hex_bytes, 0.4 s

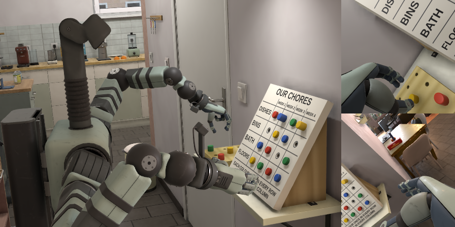R 123 362 993, 21 18 96, 86 43 -27, 81, tips 13 -10 103, 18 89 104, 3 90 105, -11 90 102. L 161 447 1684, 13 99 10, -98 15 -14, 34, tips 12 -16 104, 20 -63 105, 5 -63 105, -8 -34 55. Base. Camera 585, -1 22 98, 100 6 0

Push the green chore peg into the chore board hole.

8017FE8048008008000008008008008008008008008008008008008004408F4A3C6678B56B693C800800800800800800800800800800800800800800800
